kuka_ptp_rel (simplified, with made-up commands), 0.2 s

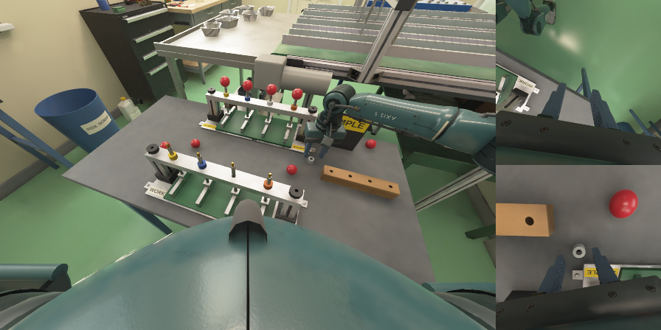R joints 80 45 -91 90 -97 82 -129, 502 -235 40, 0 0 -100, 9 100 0, 44. L joints 97 109 -72 123 102 -111 15, 240 473 232, 0 0 -100, 0 100 0, 40. Torso joints 355. Base. Head 0 52. Camera 105 0 476, 62 0 -78, 0 -100 0

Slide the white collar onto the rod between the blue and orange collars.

R: PTP_REL {A1 -1.57, A2 -0.42, A3 -0.57, A4 -0.70, A5 -1.11, A6 -1.71, A7 -0.02}
L: PTP_REL {A1 0.01, A2 0.07, A3 0.00, A4 0.02, A5 0.00, A6 0.02, A7 -0.05}
